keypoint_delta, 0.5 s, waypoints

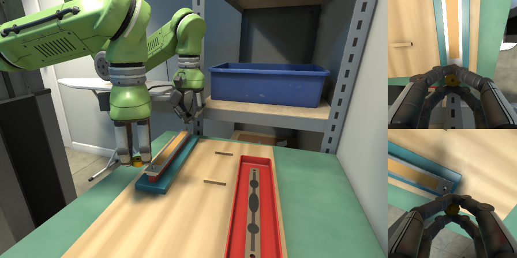R -113 209 368, 0 100 0, 17 0 -99, 0, tips 20 -3 145, 18 3 145, -18 2 144, -18 -4 145. L -15 208 620, 0 100 0, -94 0 35, 0, tips 20 2 145, 18 -4 145, -18 -2 144, -18 4 145. Base. Camera 297, 0 37 93, 100 1 0

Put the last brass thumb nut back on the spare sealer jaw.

R499501512498501502500501502t498519488i500471481m500474483r500529482 L494502516499500495501500505t498481488i500529481m500526483r500472482 B500500500
